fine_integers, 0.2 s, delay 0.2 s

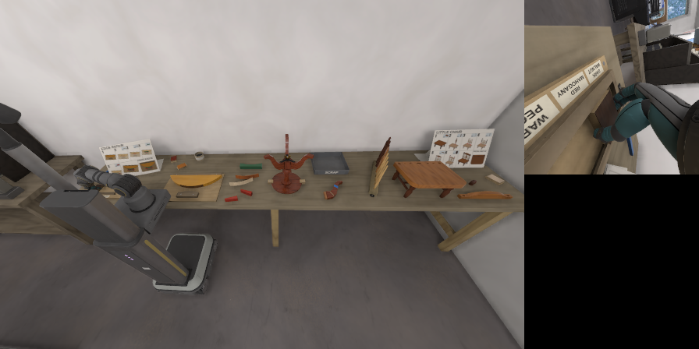R 295 611 790, 48 0 -88, 0 100 0, 47, tips 13 10 105, 17 69 105, 3 69 106. Base. Camera -544 -825 1751, 71 9 -70, 6 -100 -7
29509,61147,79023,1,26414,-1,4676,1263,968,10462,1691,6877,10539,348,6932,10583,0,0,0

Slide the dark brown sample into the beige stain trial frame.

29497,61613,79715,643,26337,2456,4921,1266,861,10460,1708,7084,10541,347,7038,10582,4,-11,0
